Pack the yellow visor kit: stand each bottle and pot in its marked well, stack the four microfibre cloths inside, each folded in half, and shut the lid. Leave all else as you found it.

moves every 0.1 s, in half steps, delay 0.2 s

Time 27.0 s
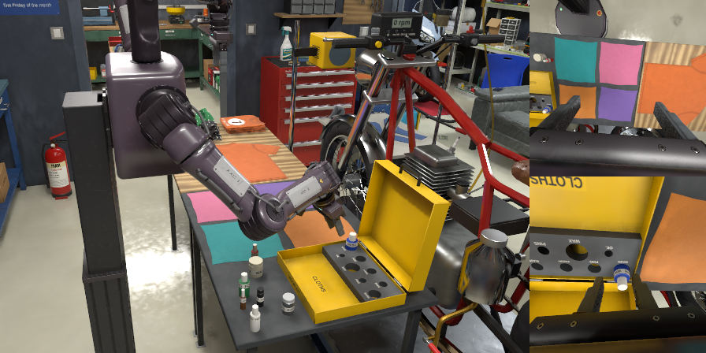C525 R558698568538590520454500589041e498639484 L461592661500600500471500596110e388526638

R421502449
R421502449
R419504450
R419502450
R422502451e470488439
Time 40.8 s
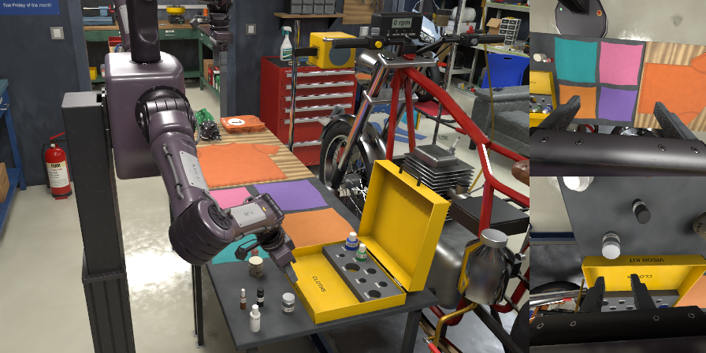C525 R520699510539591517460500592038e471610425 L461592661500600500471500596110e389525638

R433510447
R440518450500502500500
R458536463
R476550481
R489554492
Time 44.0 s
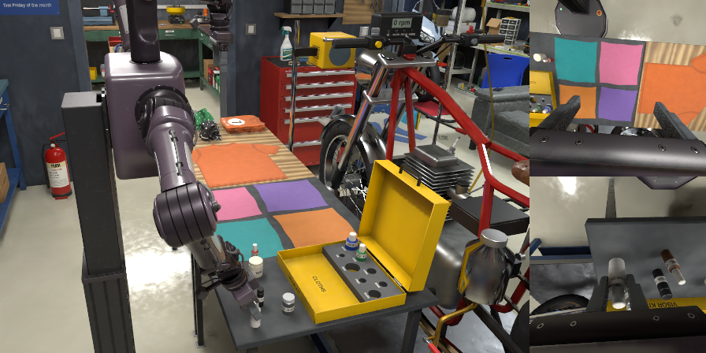C525 R497715491539590516462500593026e466599420 L461592661500600500471500596110e389525638

R534438521
R557458535
R571478544
R576492546
R577498547
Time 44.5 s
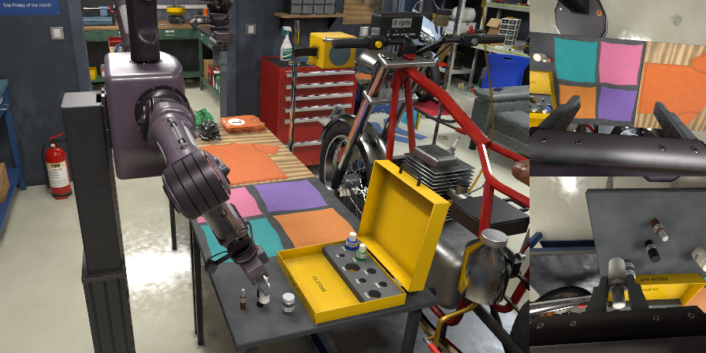C525 R502698494540590516462500592026e471588420 L461592661500600500471500596110e389525638

R575500548
R575500548e523596544
R575500548
R575498548
R575498548
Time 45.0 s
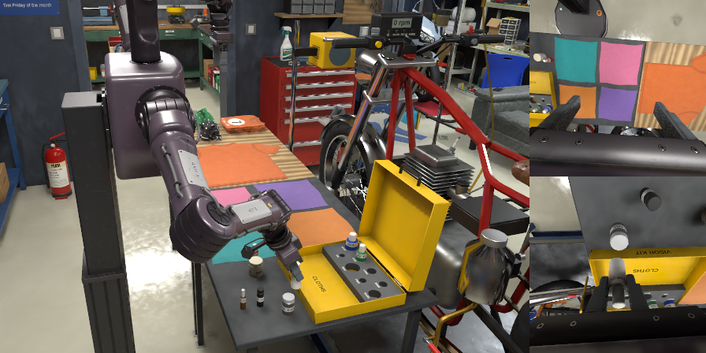C525 R526696509539590516462500593026e472613427 L461592661500600500471500596110e389525638

R577498547
R577498547
R575498548
R575498548
R575498548
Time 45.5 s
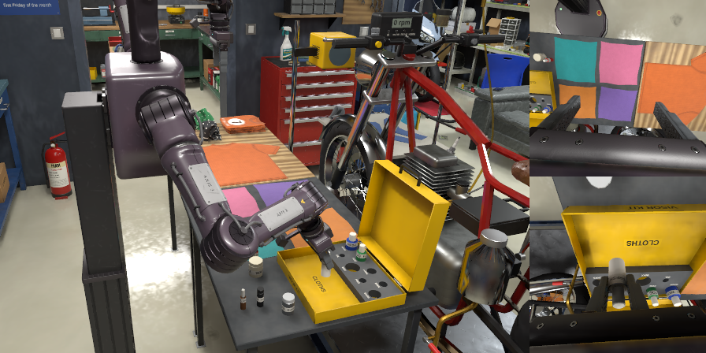C525 R548697523539591516462500593026e483630444 L461592661500600500471500596110e389525638

R574498547e551504570
R574498547e550496569
R573498543
R566500540
R557506535
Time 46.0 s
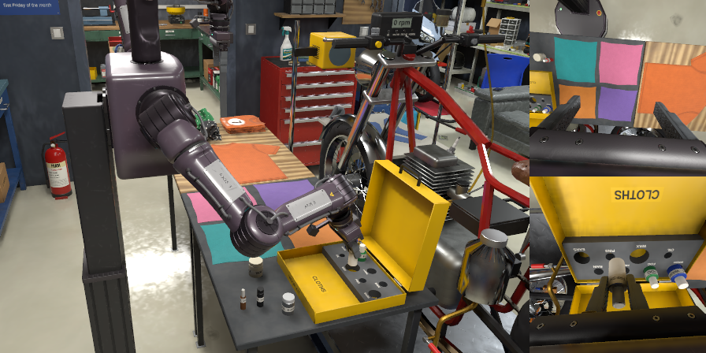C525 R570697537539591516462500593026e496634464 L461592661500600500471500596110e389526638

R546516528
R533526519
R518532509
R508530502
R502524499
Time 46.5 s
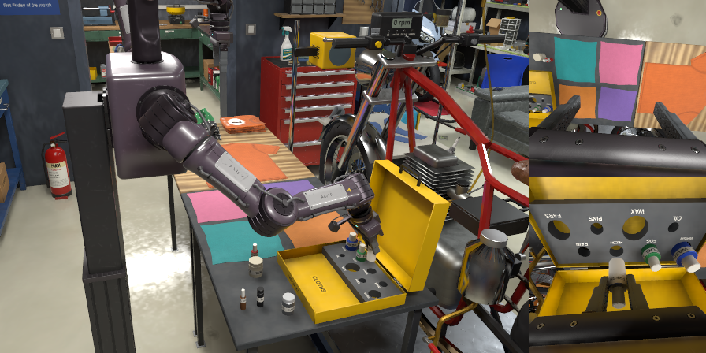C525 R585701546539591516462500593026e504631479 L461592661500600500471500596110e388526638

R499516498
R496508497
hold
hold
R498500496
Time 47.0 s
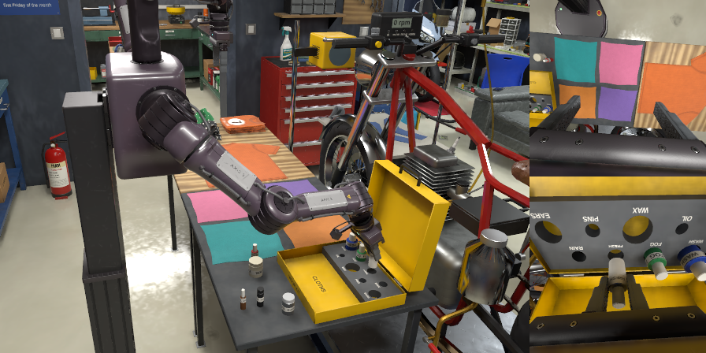C525 R586707547539591516462500593026e504632482 L461592661500600500471500596110e388526638

R498504496
R498508496
R496508497
R496508497
R498510496
R499510498
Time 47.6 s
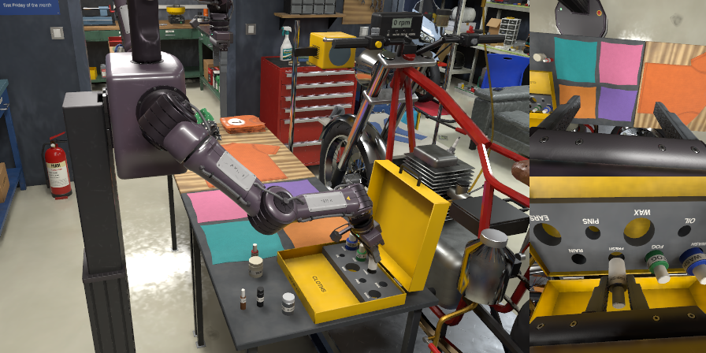C525 R586709547539591516462500593026e503633482 L461592661500600500471500596110e389526638

R499508498
R498508496
R496508497
R497510499
R499510498
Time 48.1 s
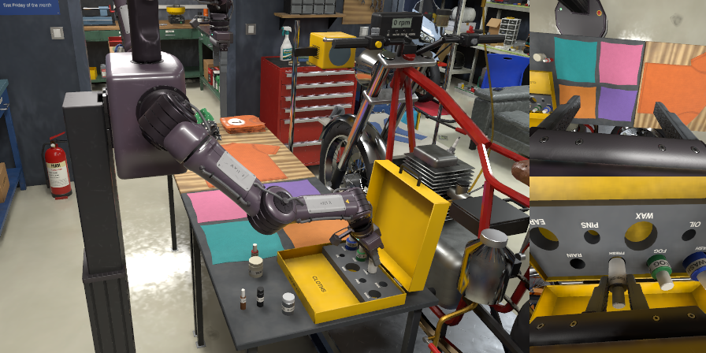C525 R586712547539591516462500593026e503633483 L461592661500600500471500596110e389526638

R499508498
R497508499
R497508499
R498510496
R498510496
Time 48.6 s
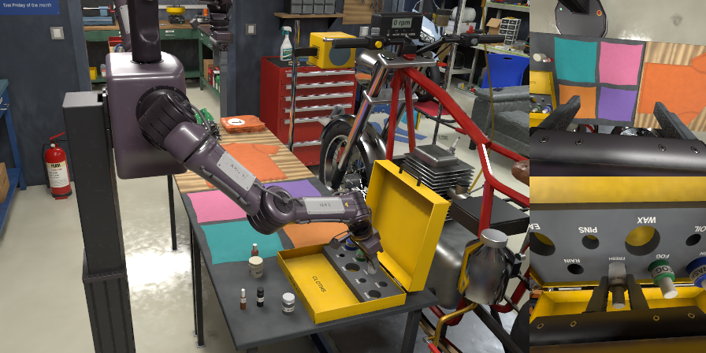C525 R586715547539591516462500593026e503633484 L461592661500600500471500596110e389526638

R497508499
R497508499
R498504496
hold
hold
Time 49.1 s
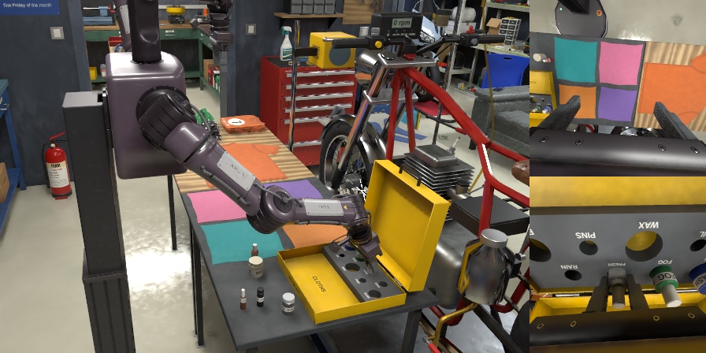C525 R586718547539590516462500593026e503634485 L461592661500600500471500596110e389526638

R498500496500500500510
R498500496500500500508
hold
hold
hold
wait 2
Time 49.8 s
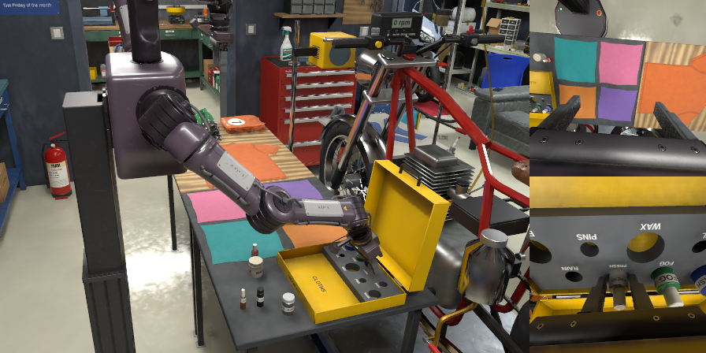C525 R586718546539590516462500593034e503634485 L461592661500600500471500596110e389526638

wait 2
R497488499
R497476499
R498460496
R498448496e510486488
R493434499e510484485
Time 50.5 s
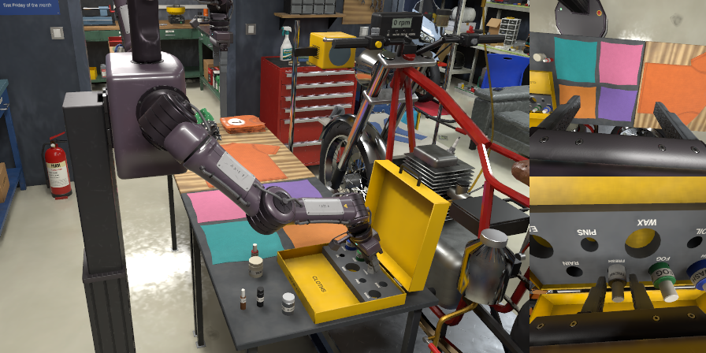C525 R586715547539590516462500593034e503634484 L461592661500600500471500596110e389526638

R483428502
R455444508501496502500
R427468512501492502500
R413486515500490500500
R407494517498488501500
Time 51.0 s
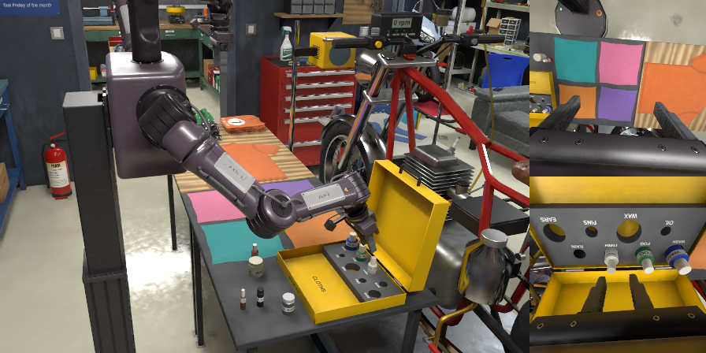C525 R579699548539590517460499592034e503632477 L461592661500600500471500596110e388525638

R407498517498490501500
R408498519500490500500
R407498517501490502500e478512480
R409498516501490502500
R409498516500490500500
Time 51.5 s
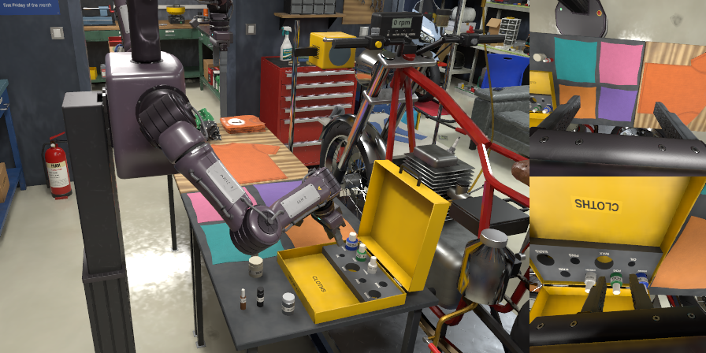C525 R557697553538590520452500588034e494638470 L461592661500600500471500596110e389525638

R407498517500490500500
R409498516500490500500
R409498516500490500500
R409496516501490502500
R409496516501490502497e484514504
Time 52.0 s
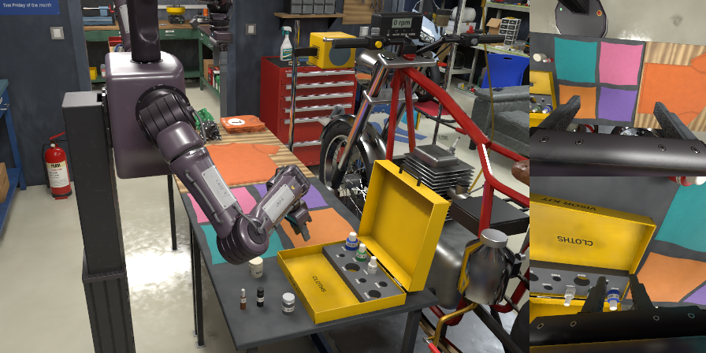C525 R529697558535590524443500582034e488642465 L461592661500600500471500596110e389525638

R409498516500490500500e485512506
R411500516500490500497e483512507
R416510517500490500500e491504500
R426526514500490500500e506492494
R452546507e527478490
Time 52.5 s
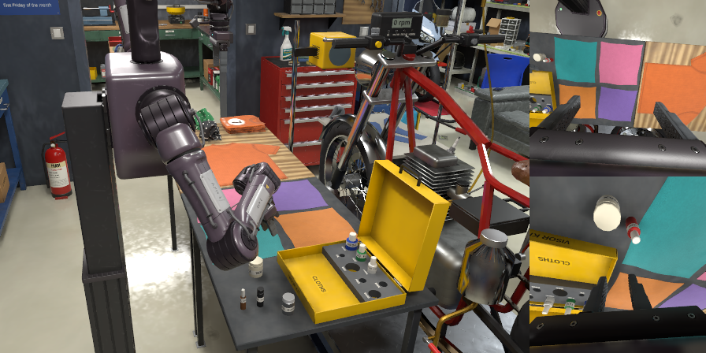C525 R504696563532591527436500577031e482646465 L461592661500600500471500596110e389525638

R478560501e536472492
R495558498e533476498
R501552497e524484503
R501542497e516490505
R500532496e510494506
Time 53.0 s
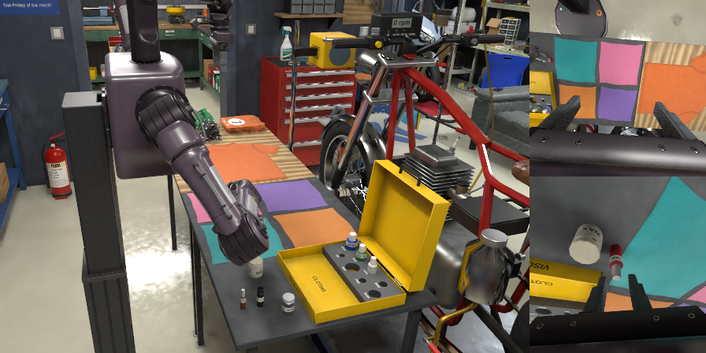C525 R496710565532591528433500575031e488641464 L461592661500600500471500596110e389525638

R498522496500498500500e506496506
R499516498
R499508498
hold
hold
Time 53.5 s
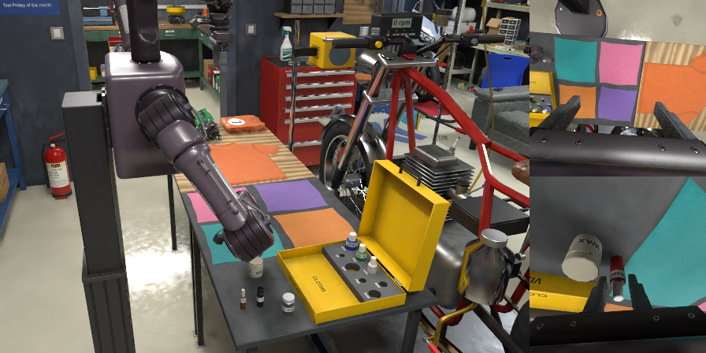C525 R496718565531591528433500574031e491639465 L461592661500600500471500596110e389525638

hold
R499498498500500500492
hold
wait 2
R499500498500500500492
hold
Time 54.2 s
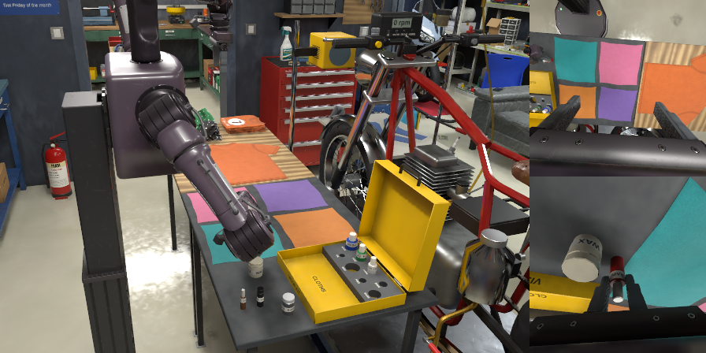C525 R496718565531591528433500574023e491639465 L461592661500600500471500596110e389525638

R498500496502500499492
hold
R499500498
hold
hold
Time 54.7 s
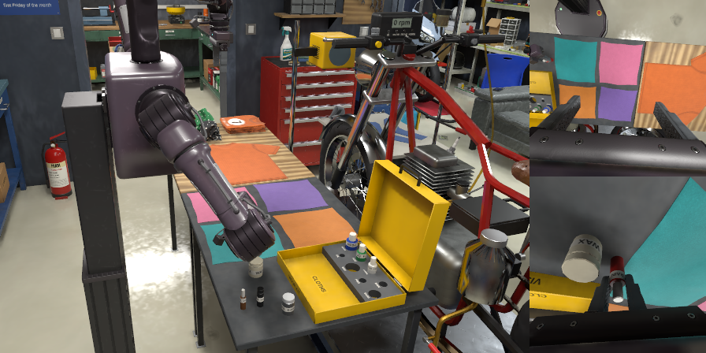C525 R496718565531590529433500574022e491639465 L461592661500600500471500596110e389525638

hold
R499490498
R499476498
R499462498
R499450498
R501434497
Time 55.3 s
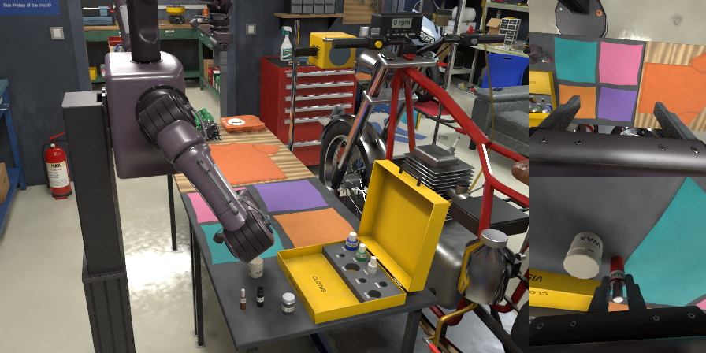C525 R496715565531591529433500574022e491639465 L461592661500600500471500596110e389525638

R507426496e461532507
R534436487498504501500e462532513
R560452477498508501500e471524513
R575476471500510500500e493506504
R582494468500512500500e511490492
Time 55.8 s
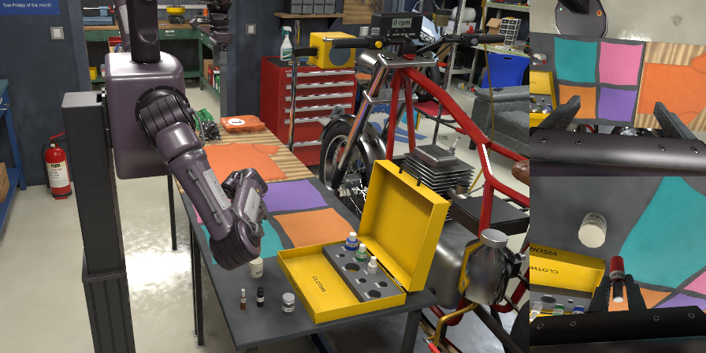C525 R499698564531591528433500575022e483645464 L461592661500600500471500596110e389525638

R586498466500510500500e519482488
R586498466500510500500e521482489
R584500467499510498500
R582498468499510498500
R582498468502510499500
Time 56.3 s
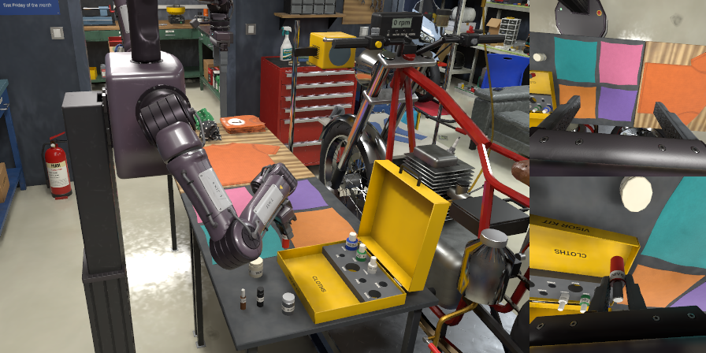C525 R520695557533591525440499580022e485642462 L461592661500600500471500596110e389525638

R584498467502510499500
R586498466500510500500
R584498467500510500500
R583498469500510500500
R582498468499510498500
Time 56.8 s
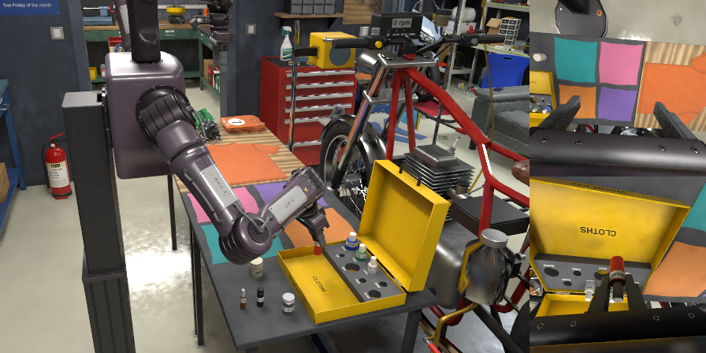C525 R544695548536591522448500585022e490638462 L461592661500600500471500596110e389525638

R582498468501510497500
R582498468502510499500
R581498469500510500500
R576498469500510500500e533478523
R569502472499512498500e528478523
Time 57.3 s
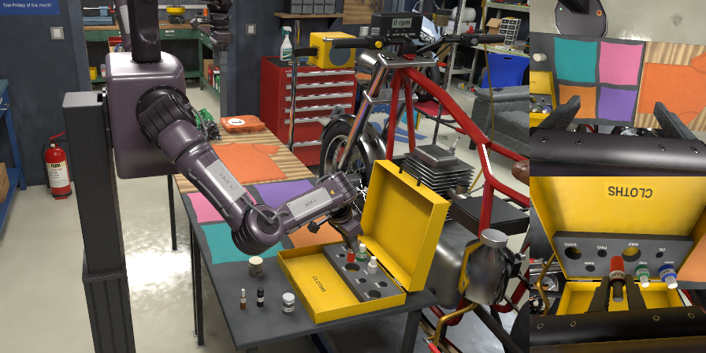C525 R570696539538591518457500590022e496634465 L461592661500600500471500596110e389526638

R561506474499510498500
R546518480500506500500
R531528486
R519530492
R509528495
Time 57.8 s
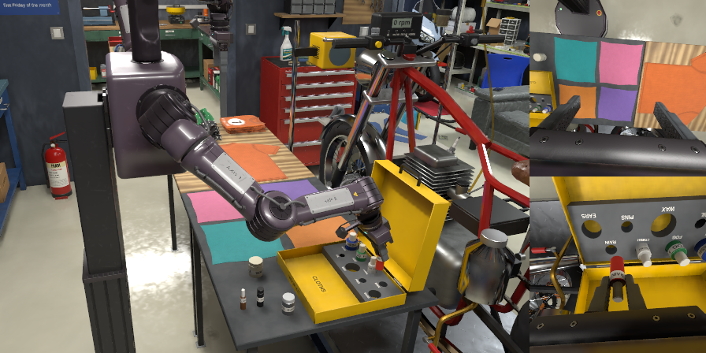C525 R589698532539591515465500594022e503630472 L461592661500600500471500596110e388525638

R501522497
R497516499
hold
hold
hold
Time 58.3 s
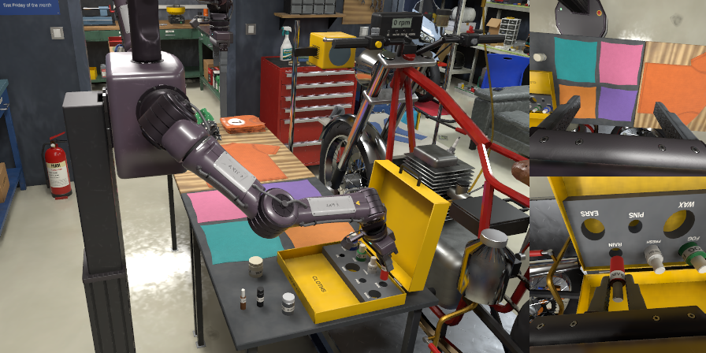C525 R592706531539591514465500594022e503630475 L461592661500600500471500596110e388525638

hold
R498500496
R498506496
R498510496
R499510498
R499508498
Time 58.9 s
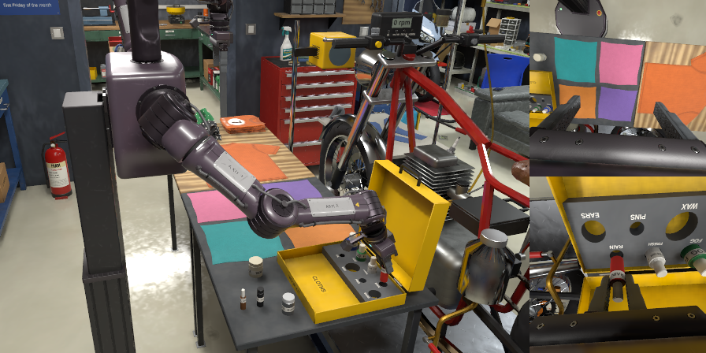C525 R592707531539591514465500594022e503630475 L461592661500600500471500596110e388525638

R497508499
R497508499
R497510499
R497510499
R496508497
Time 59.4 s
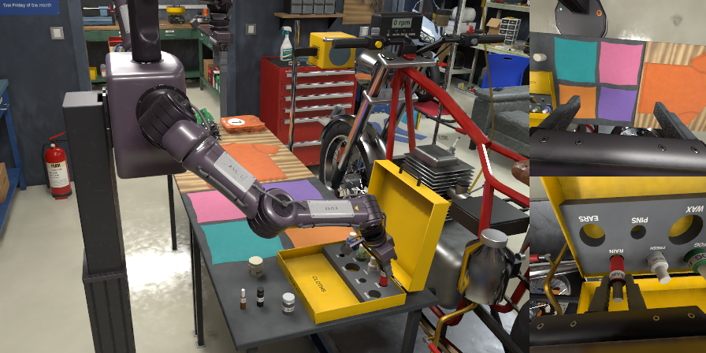C525 R592710531539591514465500594022e503631476 L461592661500600500471500596110e388525638

R499508498
R499510498
R497508499
R496508497
R497510499
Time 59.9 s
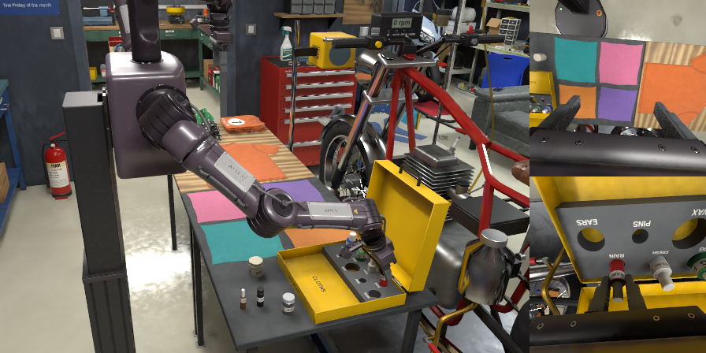C525 R592713531539591514465500594022e503632477 L461592661500600500471500596110e388525638

R497510499
R499508498
R498508496
R497504499
R497502499
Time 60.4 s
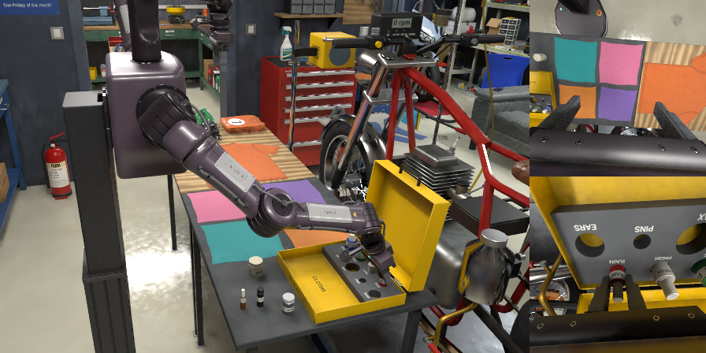C525 R592716531539591514465500594022e503632479 L461592661500600500471500596110e388525638

hold
hold
R497500499500500500510
R497500499500500500508
hold
hold
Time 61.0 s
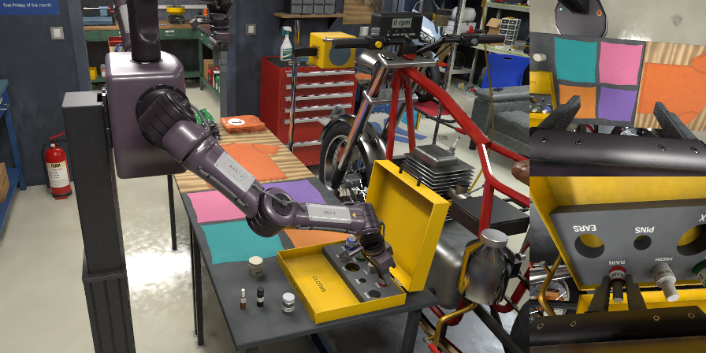C525 R592717531539591514465500594022e503632479 L461592661500600500471500596110e389525638

hold
hold
hold
hold
R498488496
R498476496
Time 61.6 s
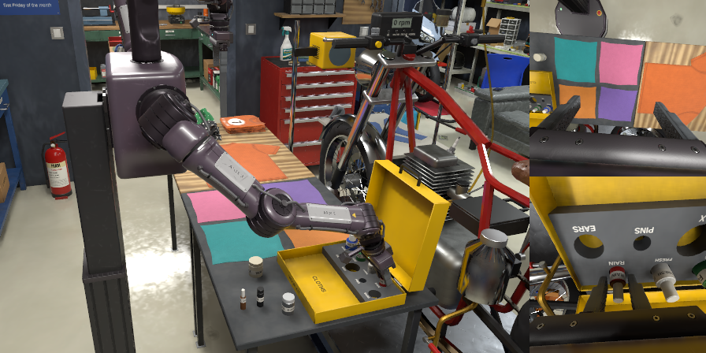C525 R592717531539591514465500594030e503632479 L461592661500600500471500596110e388525638

R497460499
R496448497
R489434497
R475432495
R449452489e483500455
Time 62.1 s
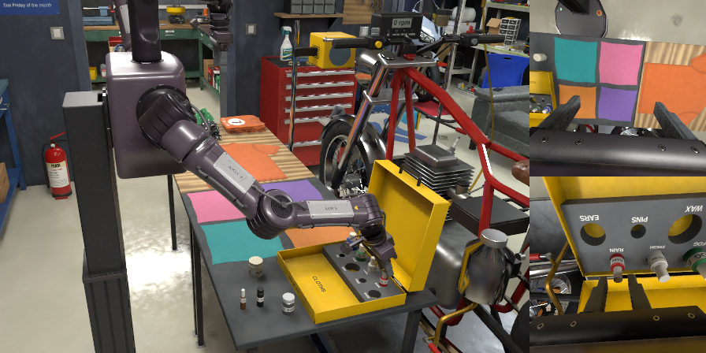C525 R592707531539591514465500594030e503631475 L461592661500600500471500596110e388525638

R421478483e469508442
R408494481
R407500482
R407502483
R407504483501498502500
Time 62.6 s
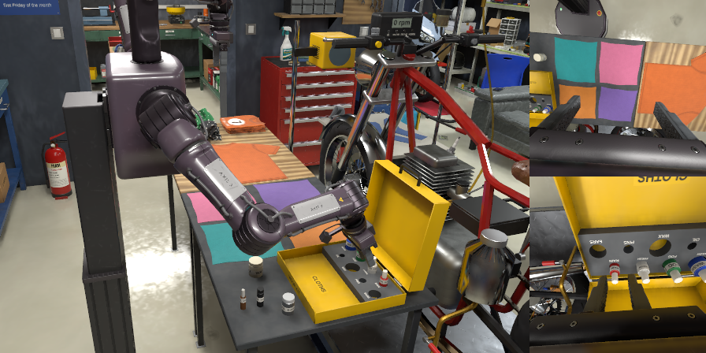C525 R576698528540591514465500594030e496632461 L461592661500600500471500596110e388526638

R409504482
R409502482
R407500482500498500500
R407500482e465474451
R409502482
